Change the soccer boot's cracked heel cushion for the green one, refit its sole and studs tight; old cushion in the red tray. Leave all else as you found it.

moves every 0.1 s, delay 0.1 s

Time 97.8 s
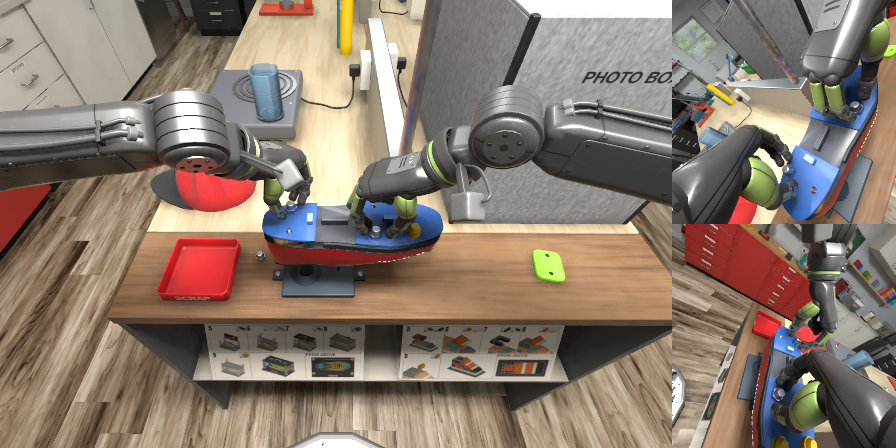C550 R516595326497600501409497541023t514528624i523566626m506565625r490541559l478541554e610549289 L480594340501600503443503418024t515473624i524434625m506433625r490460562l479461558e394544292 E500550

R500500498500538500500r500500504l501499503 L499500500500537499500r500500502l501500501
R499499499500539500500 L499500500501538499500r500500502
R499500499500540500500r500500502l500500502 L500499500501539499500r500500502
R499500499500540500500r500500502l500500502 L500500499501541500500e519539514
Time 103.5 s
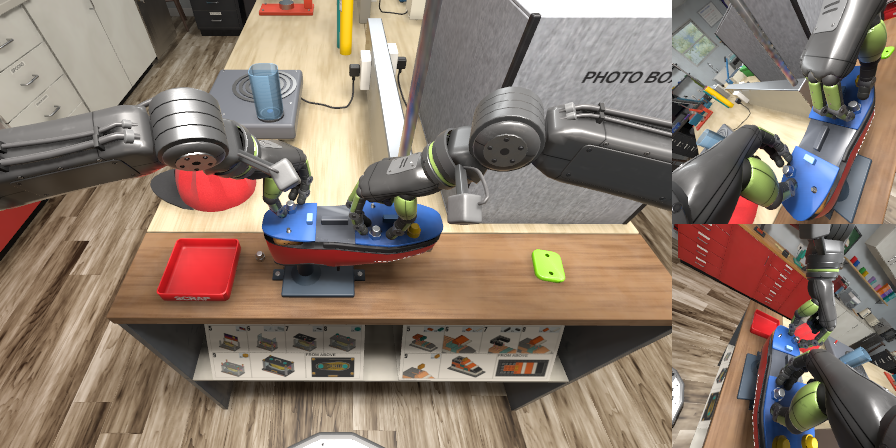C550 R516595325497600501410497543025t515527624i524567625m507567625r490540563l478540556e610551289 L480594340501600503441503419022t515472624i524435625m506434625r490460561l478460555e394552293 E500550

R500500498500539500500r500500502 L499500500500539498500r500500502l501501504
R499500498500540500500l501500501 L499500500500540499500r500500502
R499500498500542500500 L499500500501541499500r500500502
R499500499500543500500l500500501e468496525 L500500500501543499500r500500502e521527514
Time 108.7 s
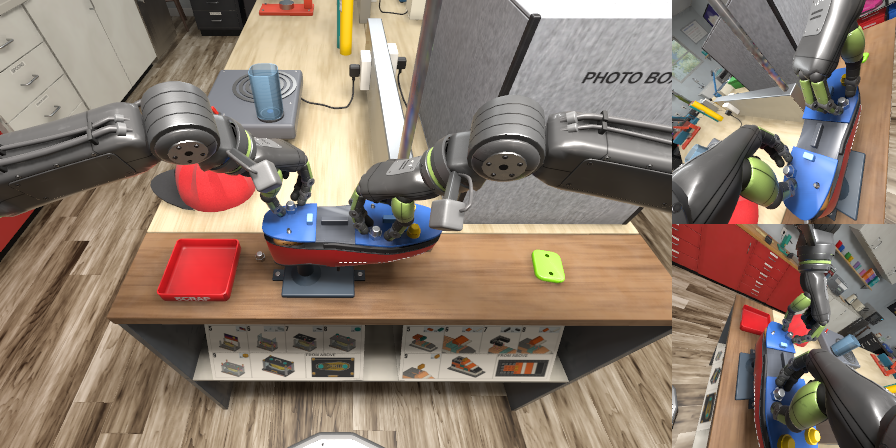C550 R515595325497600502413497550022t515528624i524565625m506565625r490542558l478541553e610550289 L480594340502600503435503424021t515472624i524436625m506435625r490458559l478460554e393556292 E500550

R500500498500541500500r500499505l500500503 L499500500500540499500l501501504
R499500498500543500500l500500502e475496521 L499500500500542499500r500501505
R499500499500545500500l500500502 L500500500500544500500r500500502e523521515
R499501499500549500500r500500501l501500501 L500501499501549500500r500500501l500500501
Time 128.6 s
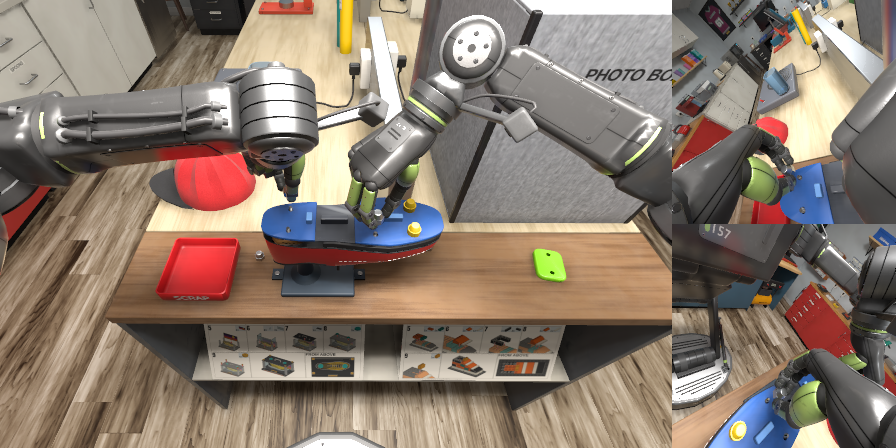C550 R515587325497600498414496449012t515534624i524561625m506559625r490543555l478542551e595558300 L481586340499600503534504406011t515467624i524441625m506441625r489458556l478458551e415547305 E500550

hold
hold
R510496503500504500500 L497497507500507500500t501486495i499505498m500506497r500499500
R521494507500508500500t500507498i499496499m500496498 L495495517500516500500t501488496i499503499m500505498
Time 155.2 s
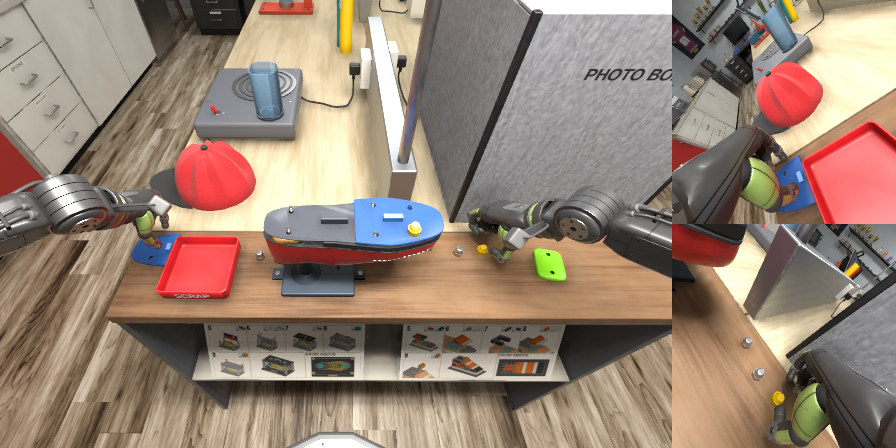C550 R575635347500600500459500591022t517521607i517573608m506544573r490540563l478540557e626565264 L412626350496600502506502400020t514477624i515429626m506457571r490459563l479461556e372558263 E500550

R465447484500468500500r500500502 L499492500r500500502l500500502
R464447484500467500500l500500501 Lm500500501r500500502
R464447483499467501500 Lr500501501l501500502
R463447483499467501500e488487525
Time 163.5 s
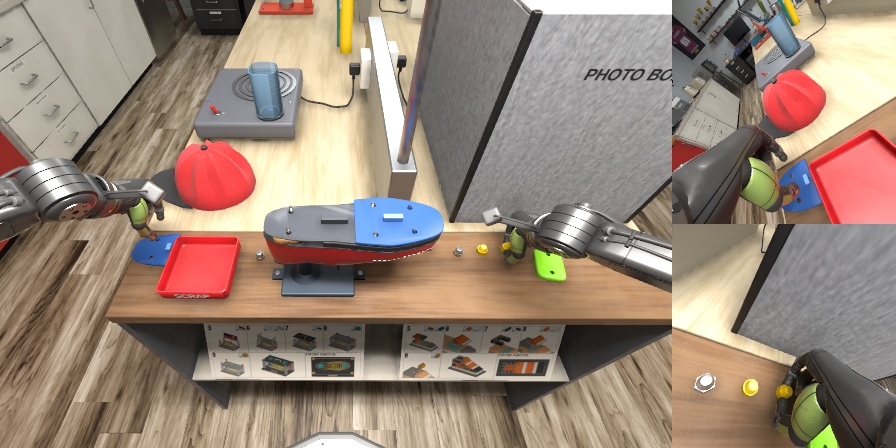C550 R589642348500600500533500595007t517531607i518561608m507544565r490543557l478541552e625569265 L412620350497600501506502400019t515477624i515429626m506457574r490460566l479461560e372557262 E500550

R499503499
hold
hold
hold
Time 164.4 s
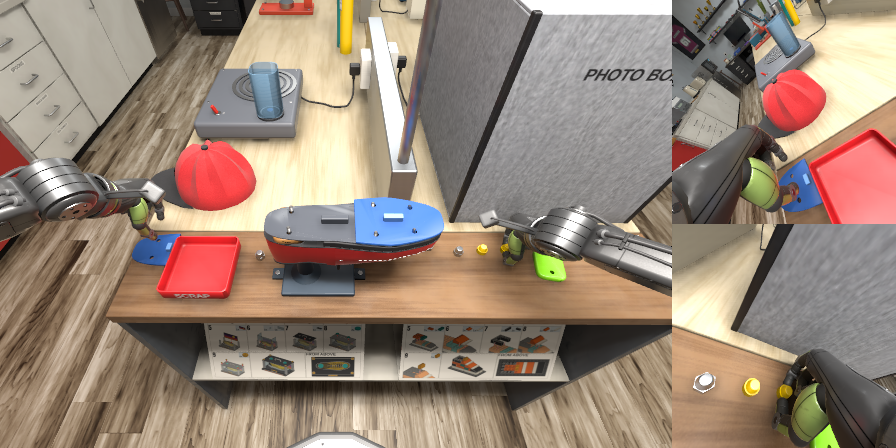C550 R589643348500600500534500594008t517530607i518562608m507544565r490542558l478541553e624570265 L412620350497600501506502400019t515477624i515429626m506457574r490460566l479461560e372557262 E500550

R499495499t500492501i499509500m500499505l500500503
R499489499t500497499i499505499m500500506l501498505
R500482498m500500506r500500502
R500477492i500499500l501499503
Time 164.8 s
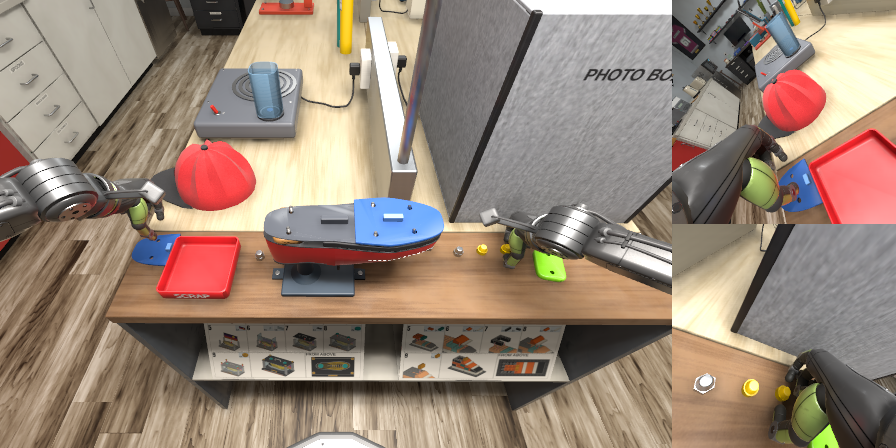C550 R589641348500600500534500594021t516522607i517571608m507544570r490542560l478540556e625569265 L412620350497600501506502400019t515477624i515429626m506457574r490460566l479461560e372557262 E500550

R500474486r500500502
R500479485r500500502l500500502
R500487487m500500501l500500501
R500494492r499500502
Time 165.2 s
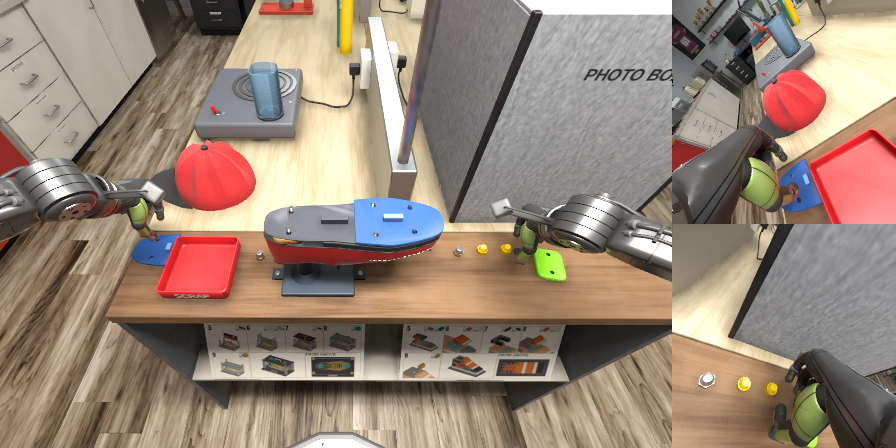C550 R589631344500600501533499594020t516523606i517570608m507544574r490542563l479539559e627565261 L412620350497600501506502400019t515477624i515429626m506457574r490460566l479461560e372557262 E500550

hold
hold
Rr500499501
hold
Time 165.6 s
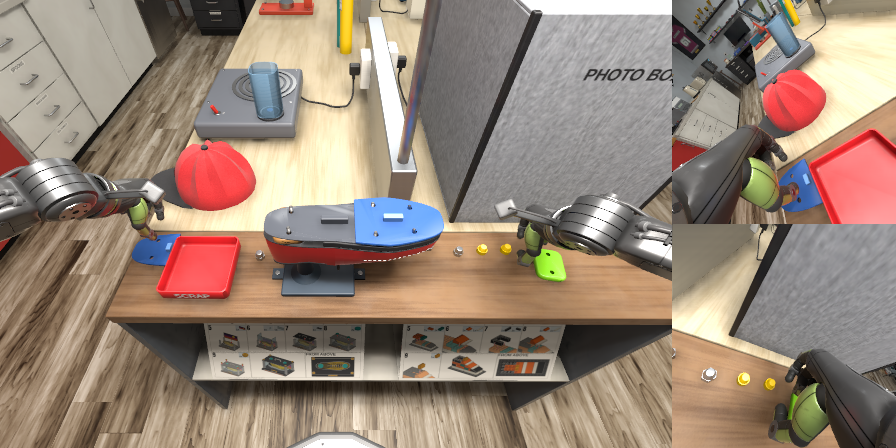C550 R589630342500600500533500594019t516523606i517570608m507544574r490542564l479539559e628564259 L412620350497600501506502400019t515477624i515429626m506457574r490460566l479461560e372557262 E500550

hold
Rr500499501
hold
hold
R499498499
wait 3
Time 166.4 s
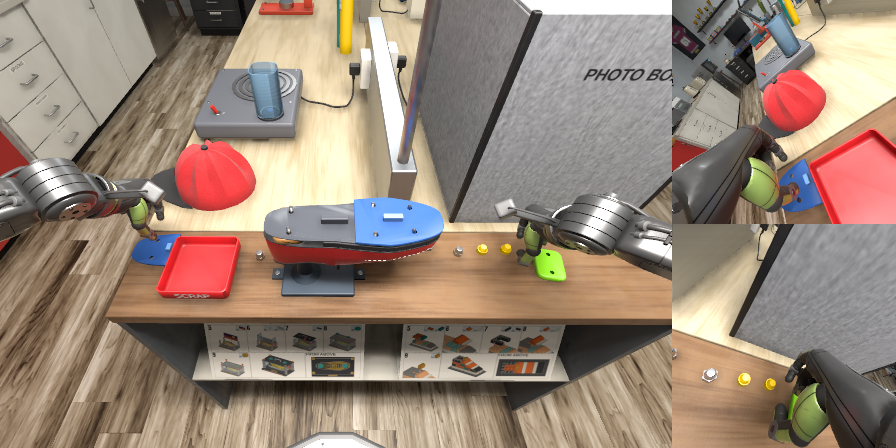C550 R589630342500600500533500594019t516523606i517570608m507544574r490540566l479539559e628564260 L412620350497600501506502400019t515477624i515429626m506457574r490460566l479461560e372557262 E500550

Rt501500501i499501502
Rt501495509i499508511m499501512
Rt502483516i501522516m498510532
Rt499472515i503530513m499539546
Rt500472508i505522506m501559537
Rt499483501i506509500m502546518
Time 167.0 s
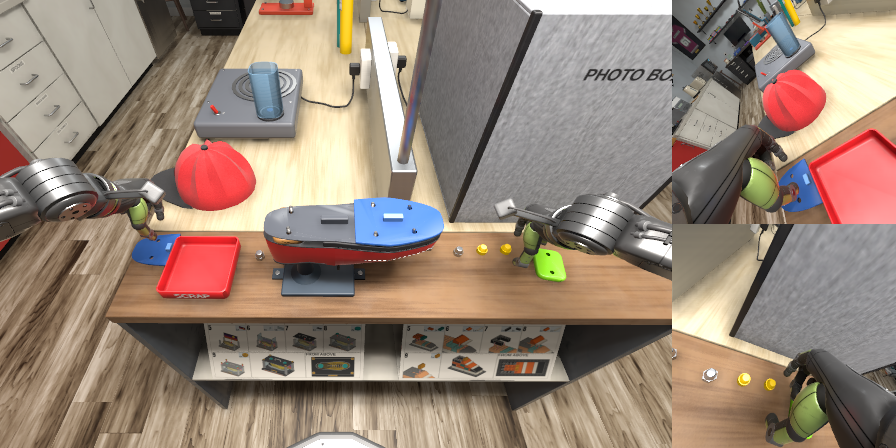C550 R589630342500600500533500594053t518506622i517594625m505555608r490540566l479539559e628564260 L412620350497600501506502400019t515477624i515429626m506457574r490460566l479461560e372557262 E500550

Rt498492499i505504499m501528502
hold
Rm500505499
hold
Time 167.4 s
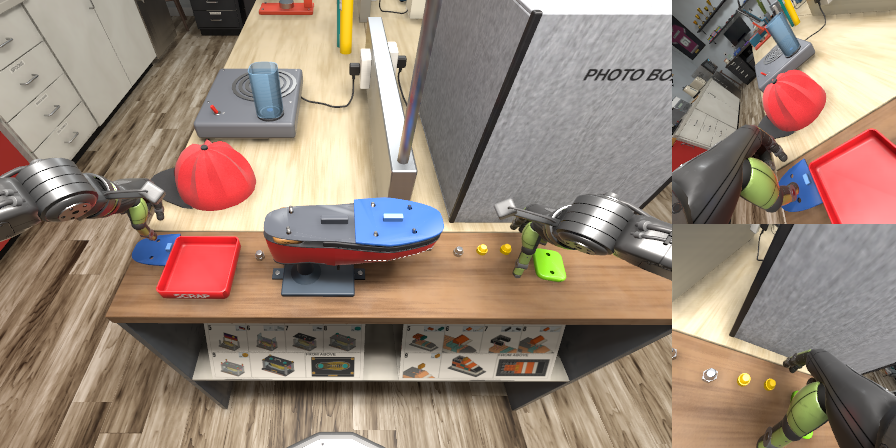C550 R589630342500600500533500594096t516488623i524605624m506605625r490540566l479539559e628564260 L412620350497600501506502400019t515477624i515429626m506457574r490460566l479461560e372557262 E500550

R500497499t500511501i500488501m500491500
R498489499i500485501m500488500
R494480498500499500500t500514501i500487500m500488500
R487475497500497500500t500512500i500489500m500488500
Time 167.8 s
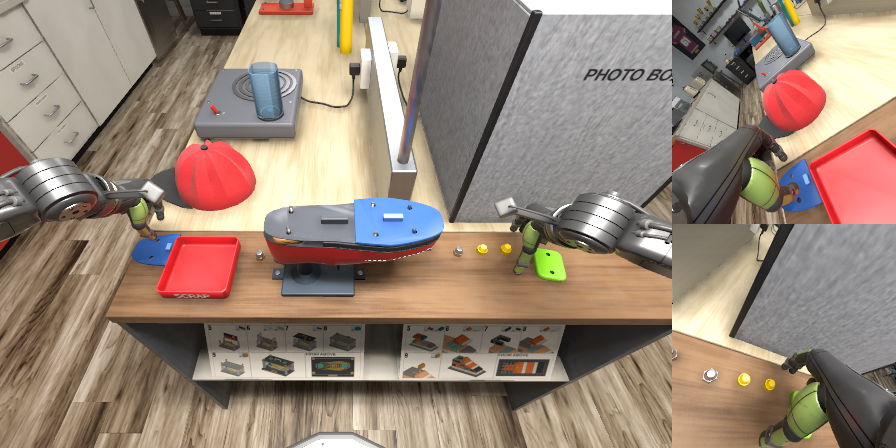C550 R588628342500600500533500594085t515497624i524595626m506598625r490540566l479539559e628564259 L412620350497600501506502400019t515477624i515429626m506457574r490460566l479461560e372557262 E500550

R479474496500496500500t500513500i500488500m500488500
R471473496501496500500t500513500i500488500m500488500
R466473495501495500500t500512500i500488500m500488500
R463474494500494500500t500510500i500488500m500488500e492497519
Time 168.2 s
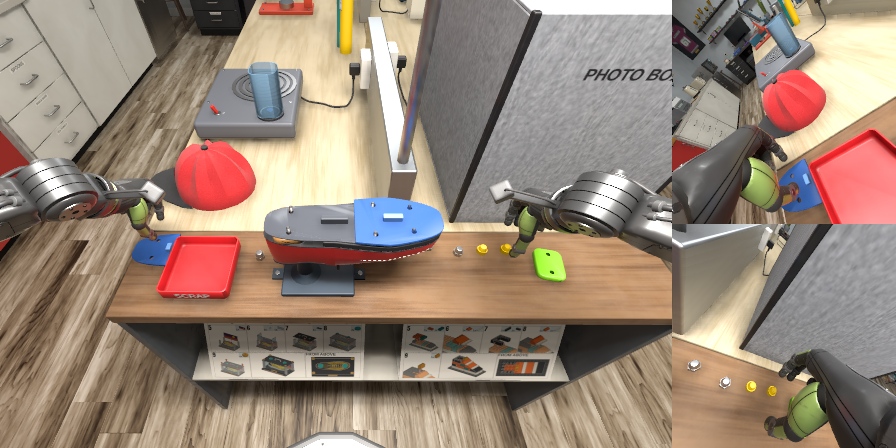C550 R580617341500600501529499596055t515512624i524580625m506583625r490540566l479539559e627562262 L412620350496600501506502400019t515477624i515429626m506457574r490460566l479461560e372557262 E500550

R461474494500493500500t500509500i500495500m500488500e490497522
R460474494501493500500t500508500i500495500m500495500e487497525
R460475494501494500500t500503500m500495500
R460475494500494500500i500499500m500499500
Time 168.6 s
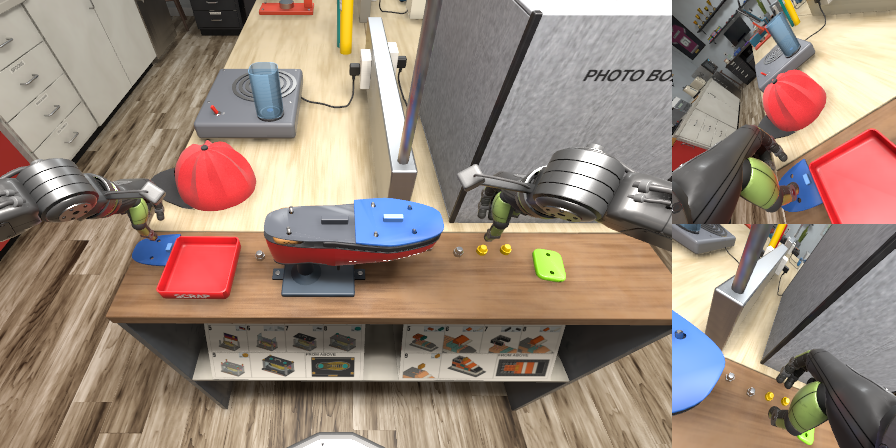C550 R563606338500600502519498598032t515523625i524570625m506570625r490540566l479539559e623561271 L412620350497600501506502400019t515477624i515429626m506457574r490460566l479461560e372557262 E500550

R461475494500493500500t500504499i499497499m500496499r500500499l500500499
R461475494501493500500t500501500i500499500m500499500r500501500l501500500
R461476494501494500500t500505499i500497499m500498499r500501499l500500499
R460478494500494501500t499500500i500500501m500501500e474492529
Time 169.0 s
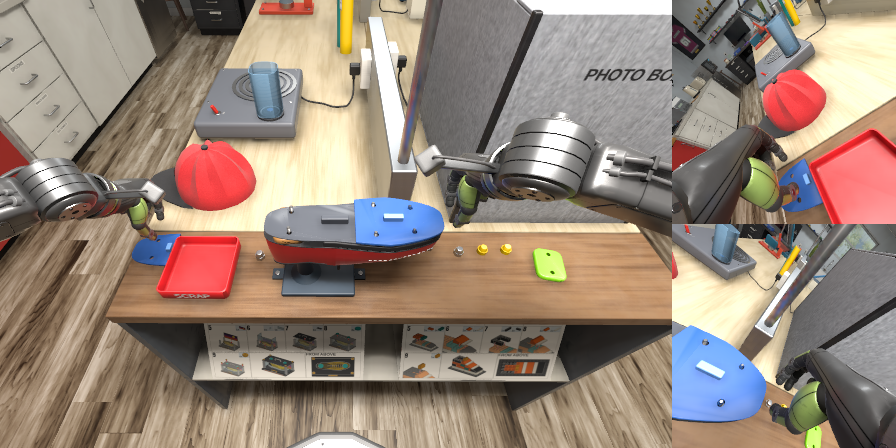C550 R546596336501600503509497600025t515527624i523567625m506567625r490540565l479539559e615560283 L412620350497600501506502400019t515477624i515429626m506457574r490460566l479461560e372557262 E500550

R461483493500495500500i500501500r500500501l500500501e473491527 Le500497502
R465488494500496500500t500498501m500501501
R471492495500496500500
R479497496
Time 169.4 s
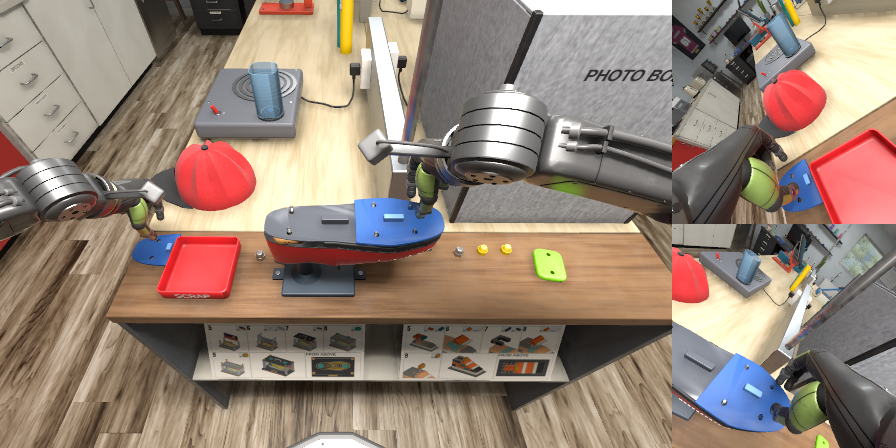C550 R529588334500600503502497600026t515527624i524567625m506568625r490540566l478539560e604557295 L412620350497600502506502400019t515477624i515429626m506457574r490460566l479461560e372556262 E500550

R486500497501499501500
R493501498501499501500
hold
hold
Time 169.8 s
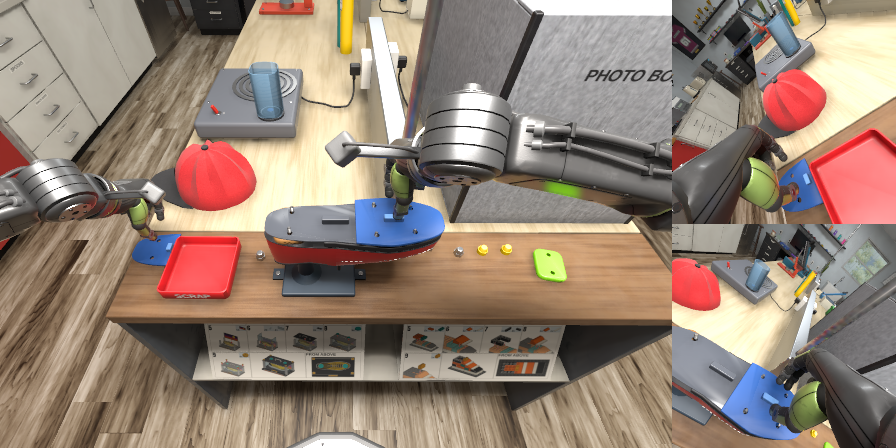C550 R522588333500600504499496600027t515526625i524568625m506568625r490540566l478539560e598557299 L412620350497600501506502400019t515477624i515429626m506457574r490460566l479461560e372556262 E500550

hold
R500499499
hold
hold
hold
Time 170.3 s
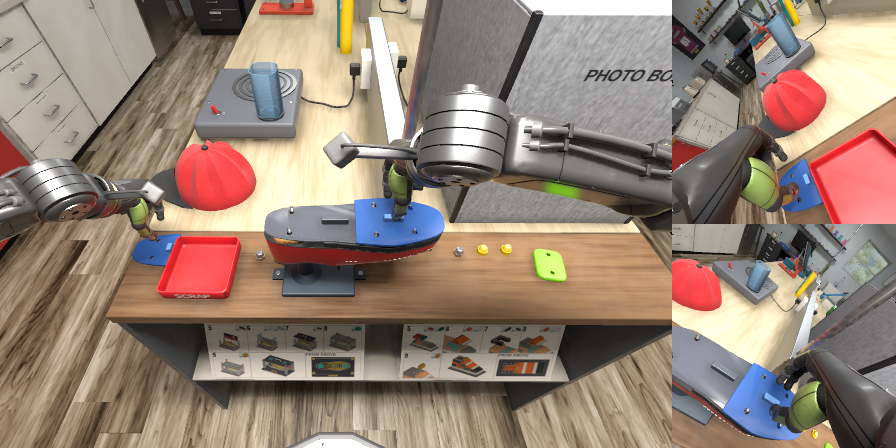C550 R522588333500600504499496600027t515526625i524568625m506568625r490540566l478539560e598557299 L412620350497600501506502400019t515477624i515429626m506457574r490460566l479461560e372556262 E500550

hold
hold
R502499498
R503499498
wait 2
R502510499
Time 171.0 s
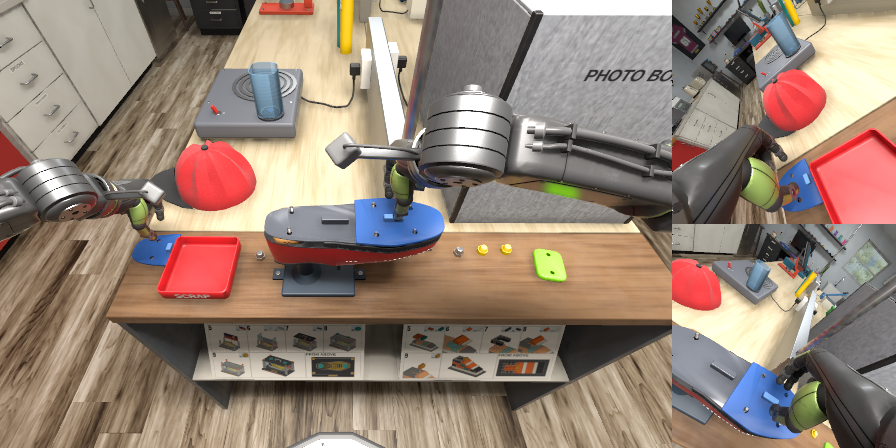C550 R523588333500600504499496600027t515526625i524568625m506568625r490540566l478539560e598557299 L412620350497600501506502400019t515477624i515429626m506457574r490460566l479461560e372556262 E500550

R503519499
R503519499
R502513499
R501506499
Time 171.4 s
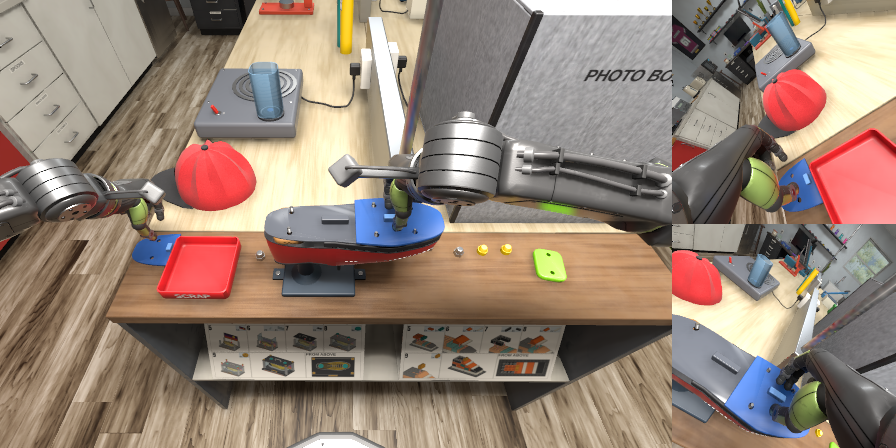C550 R523595333500600504499496600027t515526625i524568625m506568625r490540566l478539560e599561297 L412620350497600501506502400019t515477624i515429626m506457574r490460566l479461560e372556262 E500550

hold
R501503499
hold
Rt501500500
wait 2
R500501499t500505500i500496500m500495500
R499501499
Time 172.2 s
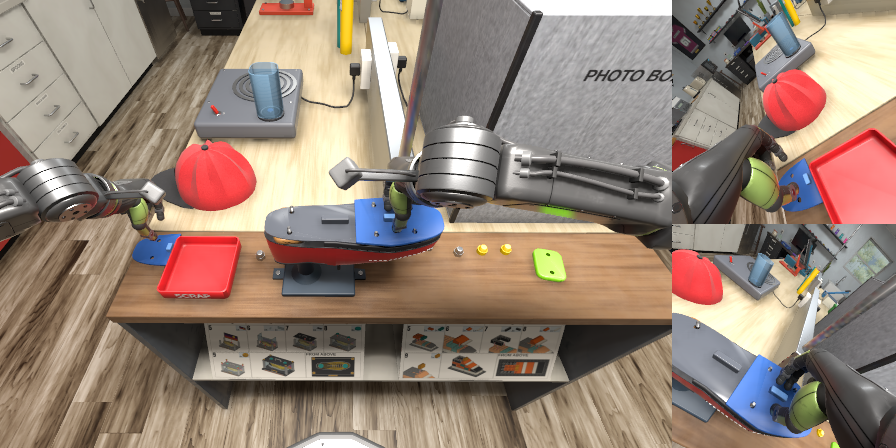C550 R523596333499600504499496600026t515526624i524568625m506568625r490540566l478539560e599562298 L412620350497600501506502400019t515477624i515429626m506457574r490460566l479461560e372556263 E500550

R499500500t501506500i500496500m500494500
R500500500500499500500t501506500i500496501m500494500
Rt501505500i500496501m500494500
Rt501505500i500495500m500499500
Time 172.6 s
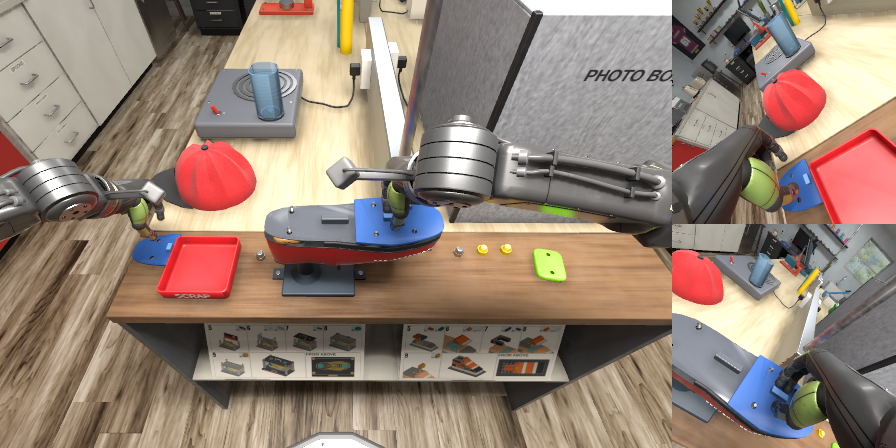C550 R522595333500600503498497600016t514532625i524563625m506561626r490540566l478539560e599562298 L412620350497600501506502400019t515477624i515429626m506457574r490460566l479461560e372556263 E500550

Rt500506499i500493499
Rt500506499m500501499
Rt500505500i500499500
Rt501506498i499496498m500496498r500500499l500500499
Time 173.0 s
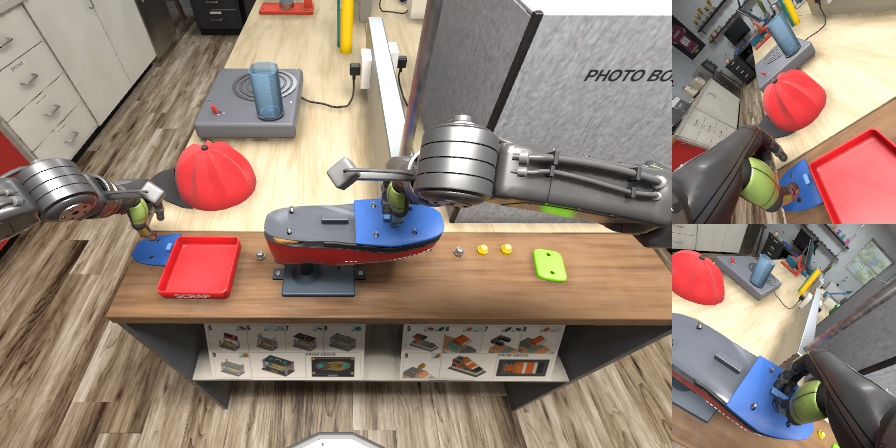C550 R522595333499600503498497600008t515537625i525558626m506560625r490540566l478539560e599562298 L412620350497600501506502400019t515477624i515429626m506457574r490460566l479461560e372556262 E500550

Rt501512495i498492497m500493497r500500497l501500497
Rt502518492i497488495m500490496
R501498499t502517493i498489496r500500497l501501497
R501497499m499492497r500500497l501500497
R501495499m499493497l501500498
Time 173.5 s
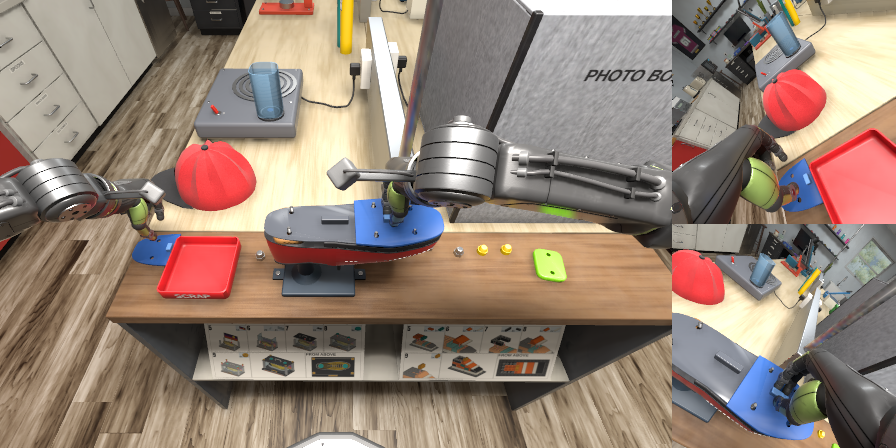C550 R522596333500600503498497600005t515538624i524558625m507558624r490540564l479539557e599562298 L412620350497600501506502400019t515477624i515429626m506457574r490460566l479461560e372556262 E500550

R501494499r500500497l500500498
R501493499
R501492499500501500500r500501497l500500498
R501490499
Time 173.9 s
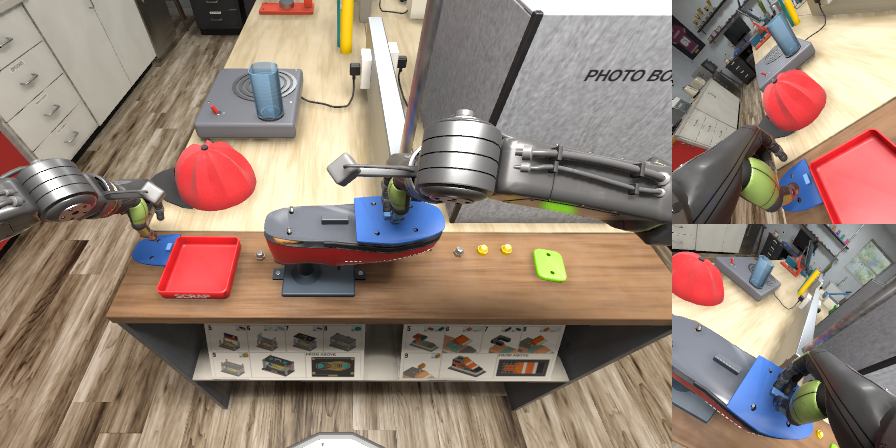C550 R522594333500600503498497600005t515538624i524558625m506558625r490540560l479540554e599561298 L412620350497600501506502400019t515477624i515429626m506457574r490460566l479461560e372556262 E500550

R501490499r500501497l500501498e501492501
R501490499
R501490498
R501493498r500501499l500501499
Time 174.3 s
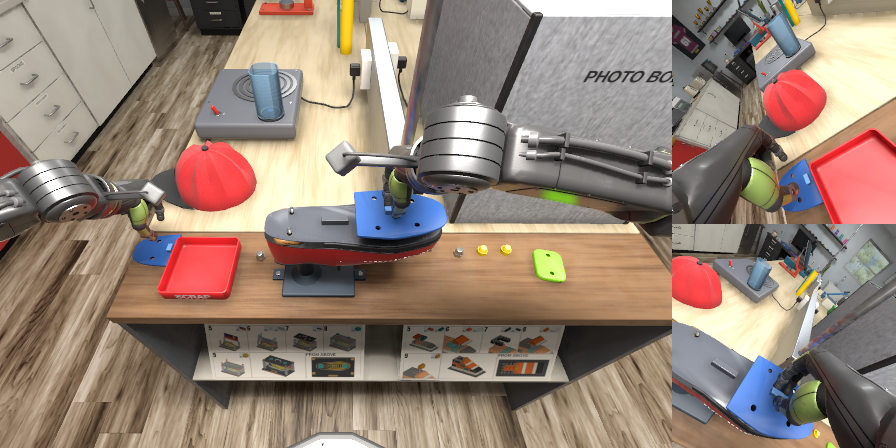C550 R522590333500600503499497600005t515538624i524557625m506558625r490541557l478540552e598558298 L412620350497600502506502400019t515477624i515429626m506457574r490460566l479461560e372556262 E500550

R501496499
hold
hold
hold
R512497497
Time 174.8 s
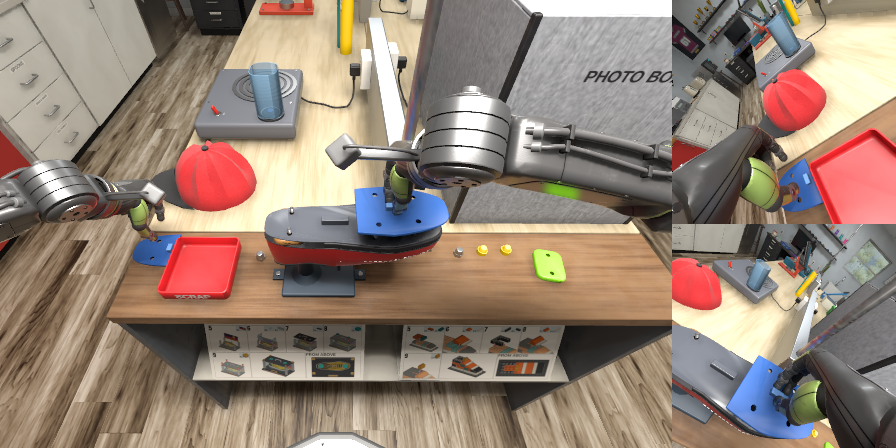C550 R522589333500600503499497600005t515538624i524557625m506558625r490542556l478541551e598558299 L412620350497600501506502400019t515477624i515429626m506457574r490460566l479461560e372556262 E500550

R525495495
R541496492501501499500
R553498490
R558499489
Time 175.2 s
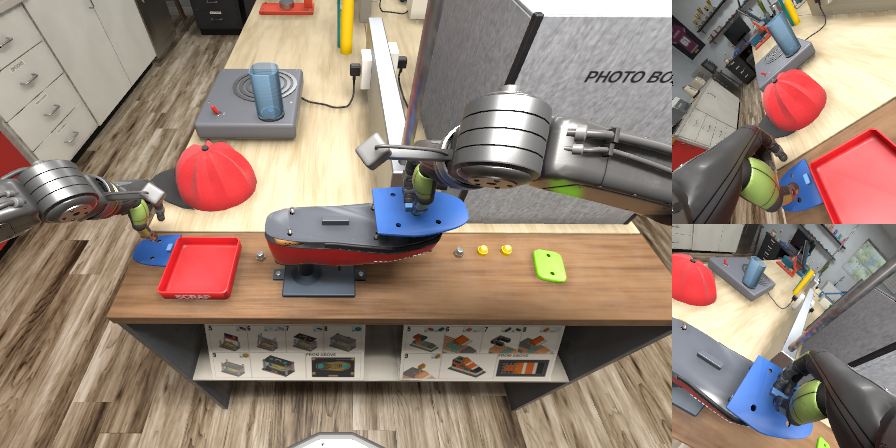C550 R532588331501600504499496600005t515538624i524557625m506558625r490542556l478541551e607557292 L412620350497600501506502400019t515477624i515429626m506457574r490460566l479461560e373556262 E500550

R559502488500501499500
R554510489
R546521492500501499500
R528538495
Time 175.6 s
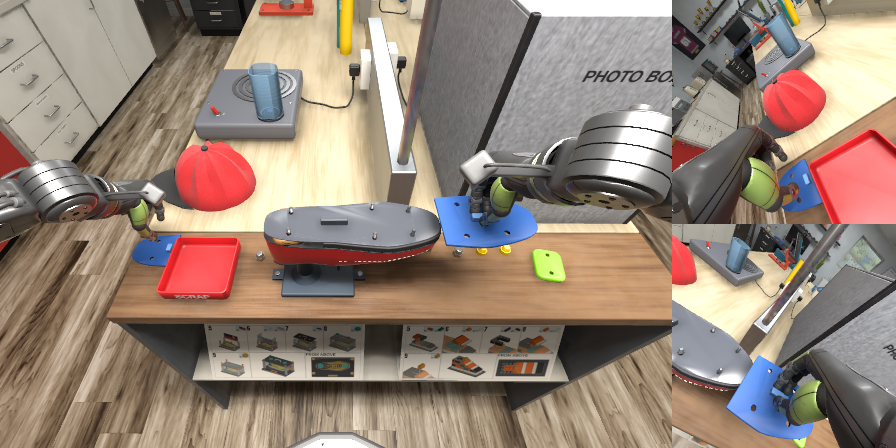C550 R554589327501600504501496600005t515538624i524557625m506558625r490542556l478541551e625557269 L412620350497600502506502400019t515477624i515429626m506457574r490460566l479461560e372556262 E500550

R510552498
R501558500e500514496
R499557500
R499555498
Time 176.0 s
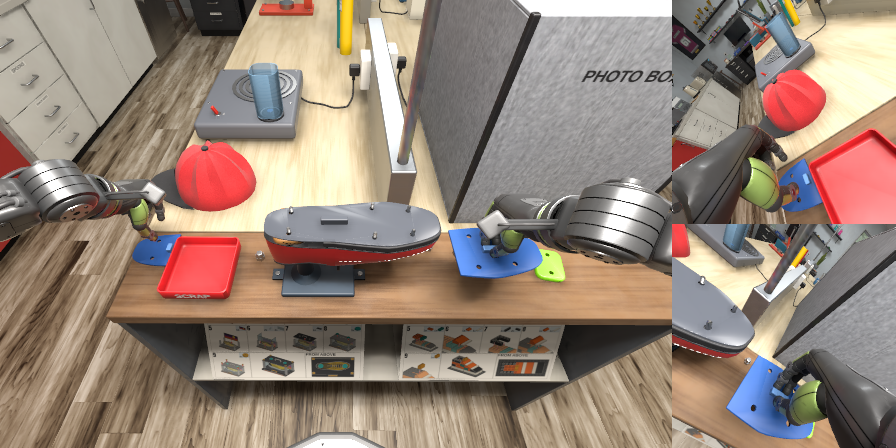C550 R564610326502600504501496600005t515538624i524557625m506558625r490542556l478541551e629561259 L412620350497600501506502400019t515477624i515429626m506457574r490460566l479461560e372556263 E500550

R500552497
R500539498
R500526499
R500516499
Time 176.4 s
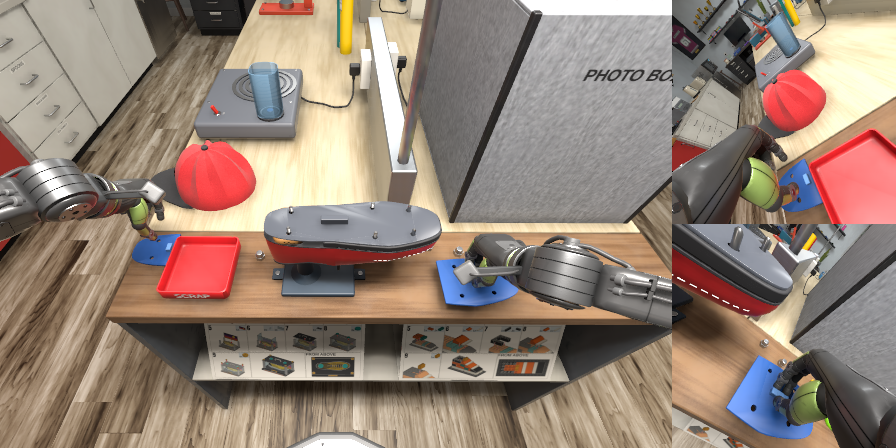C550 R563632326502600504501496600005t515538624i524557625m506558625r490542556l478541551e627568260 L412620350497600501506502400019t515477624i515429626m506457574r490460566l479461560e372556263 E500550

R500511499
R500505499
hold
hold
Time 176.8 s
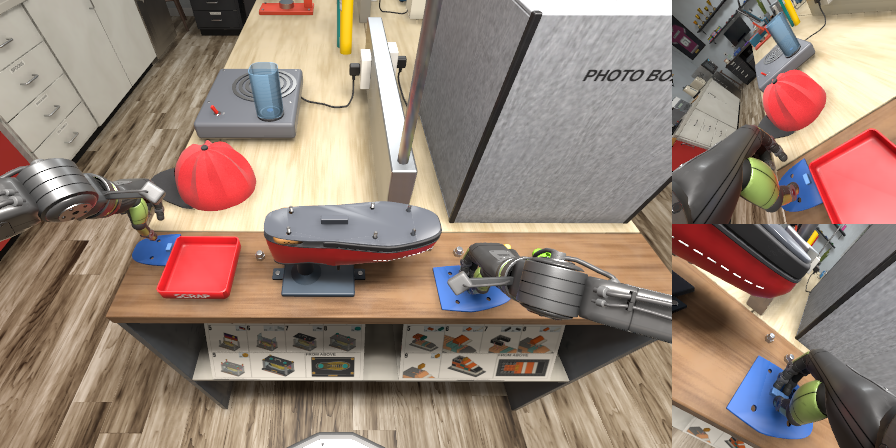C550 R563637326502600505501495600005t515538624i524557625m506558625r490542556l478541551e627571260 L412620350497600502506502400019t515477624i515429626m506457574r490460566l479461560e372556263 E500550

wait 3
R501500499t502509497i499495498m500496498
R501499499t499500500i500499500m500499500
Rt500498500i500502500m500502500
R500498499t500496500i500504500m500504500
R500497499t500491500i500510500m500509500r500499502l500499501
R500494500t500490500m500508500r500497503l501497503
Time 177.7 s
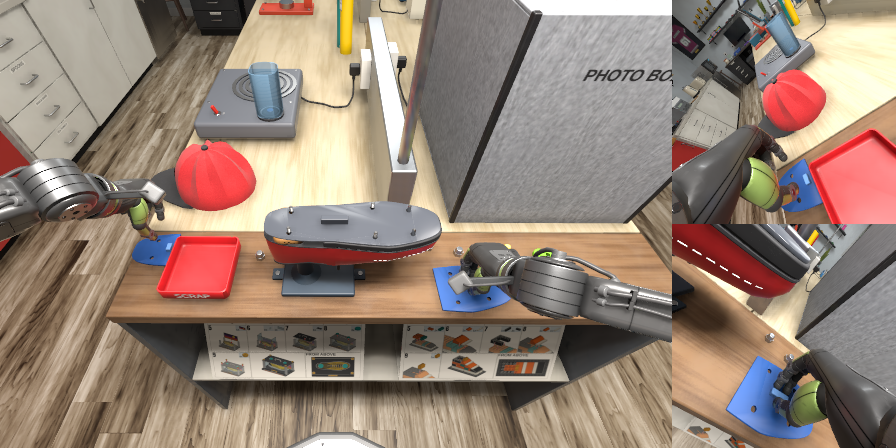C550 R563637326502600504501496600009t514536624i525559625m506560625r490542556l478541551e627570260 L412620350497600501506502400019t515477624i515429626m506457574r490460566l479461560e372556263 E500550

R499484499t500493500i499505500m500504500r500499506l501498505
R496471499r500499504
R489456501r500499503l500500502e499487510
R482444502r500500502l500500502e496486518
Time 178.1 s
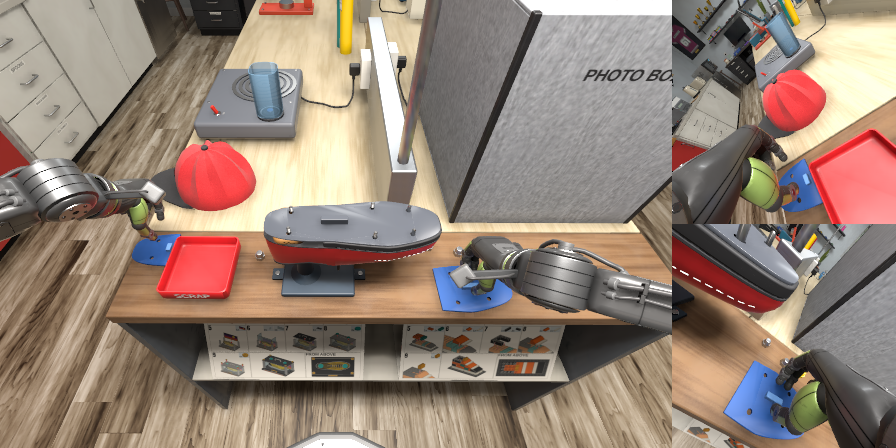C550 R563630326502600504501496600026t514526624i524567625m506567625r490540562l479539556e627568260 L412620350497600501506502400019t515477624i515429626m506457574r490460566l479461560e372556263 E500550

R476439502r500500502e491488526
R474438502r500500502e488486531
R474438502r500500502l501500502
R472441502
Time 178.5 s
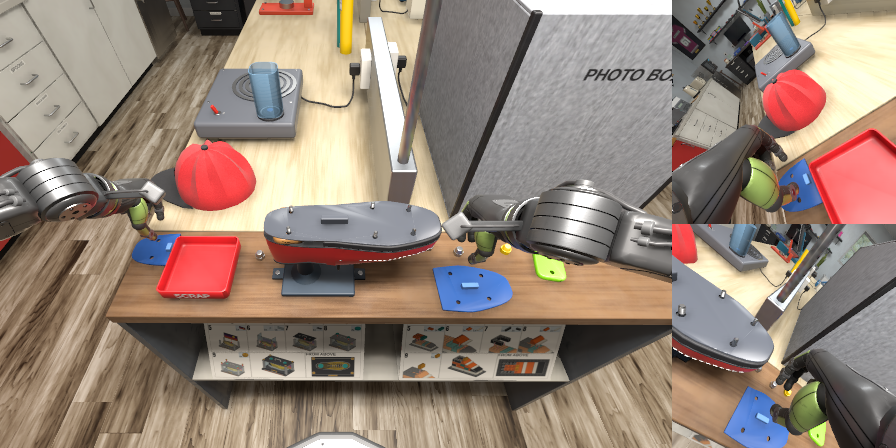C550 R553605327502600505501495600026t514526624i524567625m506567625r490540564l478539557e624562270 L412620350497600501506502400019t515477624i515429626m506457574r490460566l479461560e372556263 E500550

R460456504499499501500r500501501l500500502
R447473505
R439490506e447495551
R436500507e441498545
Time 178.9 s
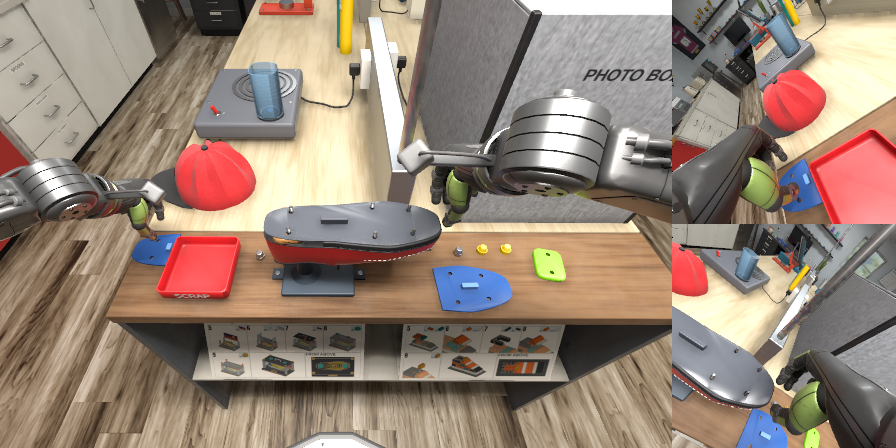C550 R539587329501600504500496600026t514526624i524567625m506567625r490540565l479539559e609557290 L412620350496600501506502400019t515477624i515429626m506457574r490460566l479461560e372556263 E500550

R436504506501499501500e443496536
R441505505e448489527
R456505504e459491518
R473505502e474499509 Le500501501
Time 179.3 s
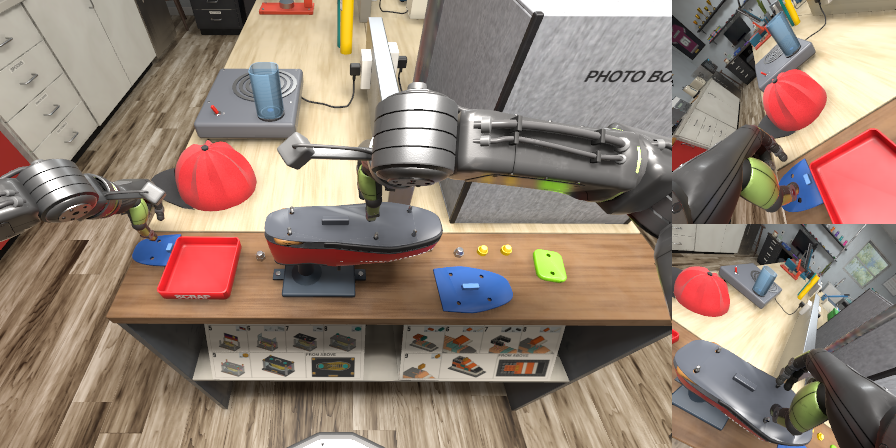C550 R509588332501600504499496600026t514526624i524567625m506567625r490540566l478539560e585554306 L412620350497600501506502400019t515477624i515429626m506457574r490460566l479461560e373556262 E500550

R488503500
R497499500 L502496500501500500500
hold
R501500499500499501500
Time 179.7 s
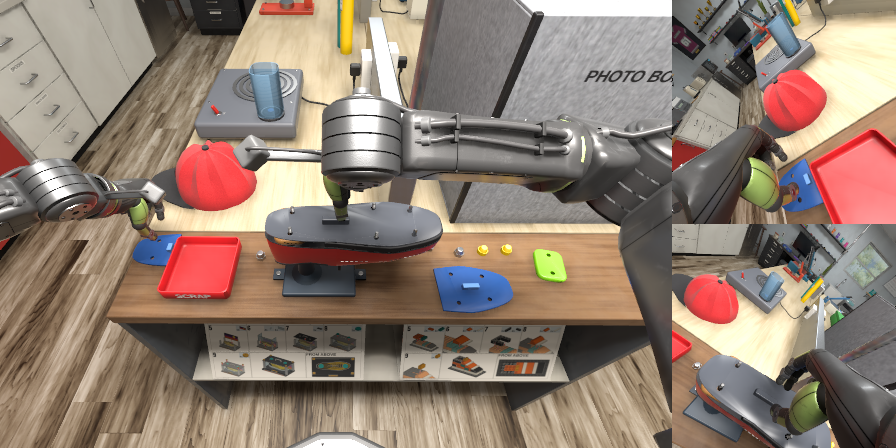C550 R501589333501600504499496600026t514526624i524567625m506567625r490540566l478539560e578554308 L412620350497600502506502400019t515477624i515429626m506457574r490460566l479461560e373556262 E500550

hold
hold
hold
R500509498
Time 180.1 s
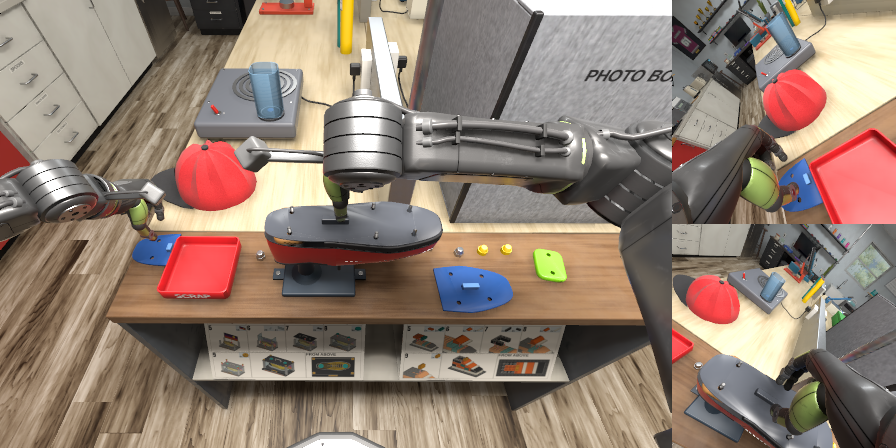C550 R501589333500600504499496600026t514526624i524567625m506567625r490540566l478539560e578554308 L412620350497600502506502400019t515477624i515429626m506457574r490460566l479461560e372556262 E500550

R499518497
R500519497
R501513498
R501506499
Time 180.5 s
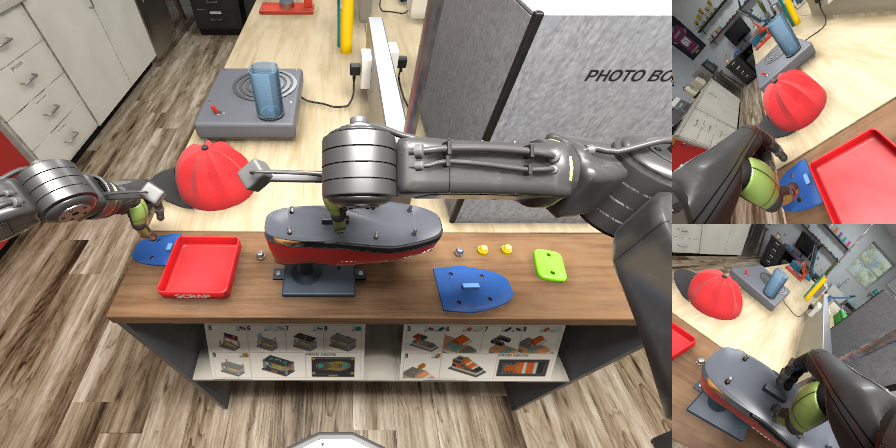C550 R501596332500600504499496600026t514526624i524567625m506567625r490540566l478539560e578558308 L412620350497600502506502400019t515477624i515429626m506457574r490460566l479461560e372556262 E500550

R501501499
hold
Rt501500501
hold
Rt501500501
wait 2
R502501500500501500500t501506500i500495500m500496501
R502500500
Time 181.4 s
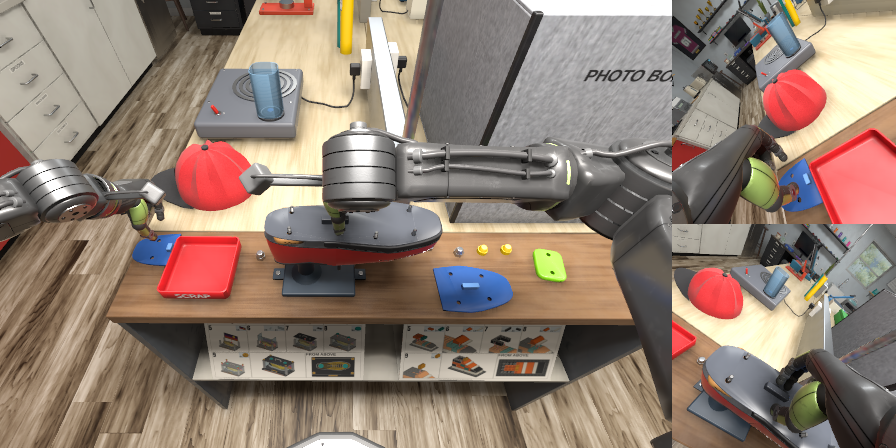C550 R501597332500600504499496600026t514527625i524567625m506567625r490540566l478539560e578559308 L412620350497600502506502400019t515477624i515429626m506457574r490460566l479461560e372556262 E500550

R502500500t500507499i500495500m500495500
R502500500500499500500t500506500i500495500m500494500
Rt500505500i500494500m500494500
R502500498500500500500t500504500i500499500m500500499
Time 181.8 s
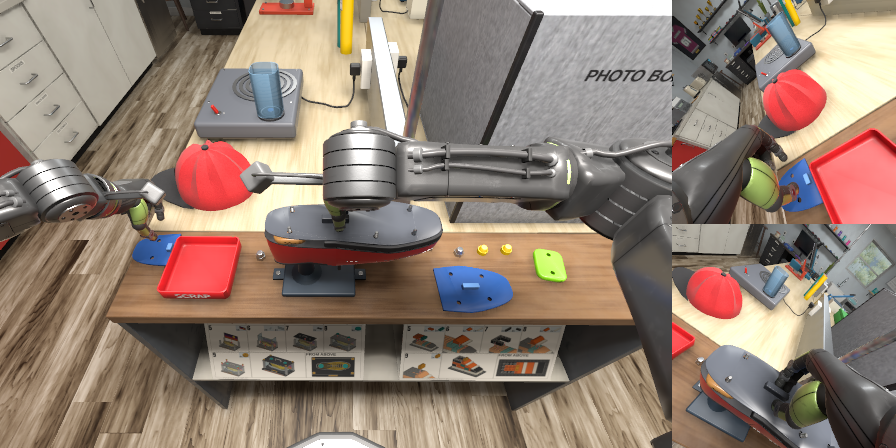C550 R501597333500600503499497600014t515533624i524562626m506562626r490540566l478539560e578559308 L412620350497600502506502400019t515477624i515429626m506457574r490460566l479461560e372556262 E500550

R501500498t500506499
Rt500505500
Rt500505500
Rt500503499i499496499m500498500
